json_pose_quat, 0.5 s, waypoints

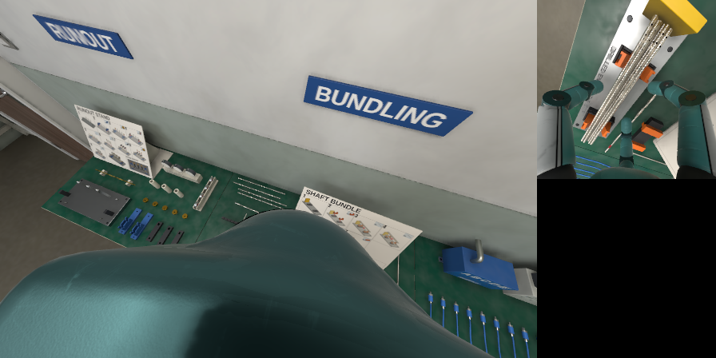R 55 -295 848, -1 0 -100, 100 -8 -1, 74, tips 0 -47 153, 38 22 152, -39 23 152. Base. Camera 92 16 1663, 46 13 -88, 27 -96 0
{"arm": {"position": [0.055, -0.295, 0.848], "rotation": [0.002, -0.733, -0.680, 0.002], "gripper": 0.074, "thumb": [0.000, -0.047, 0.153], "index": [0.038, 0.022, 0.152], "middle": [-0.039, 0.023, 0.152]}, "base": [0.000, 0.000, 0.000]}

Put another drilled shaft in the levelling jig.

{"arm": {"position": [0.105, -0.252, 0.899], "rotation": [-0.025, -0.542, -0.840, -0.003], "gripper": 0.073, "thumb": [0.000, -0.044, 0.152], "index": [0.038, 0.023, 0.153]}}
